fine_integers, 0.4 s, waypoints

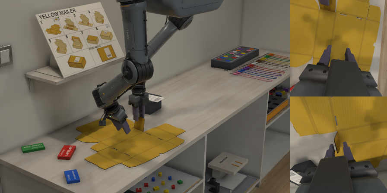R 358 -111 73, 0 0 -100, 0 100 0, 30. L 288 60 88, 0 -47 -88, -100 0 0, 47. Base. Camera -1129 1363 969, 65 -67 -35, -72 -70 -1
35754,-11117,7254,-11,-31407,-53,3034,28830,5952,8766,19501,-19498,4864,4651,0,0,0

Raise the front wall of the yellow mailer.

35744,-11160,10144,-13,-31392,-43,3034,28800,5971,8860,19502,-19501,4862,4651,-8,-6,0
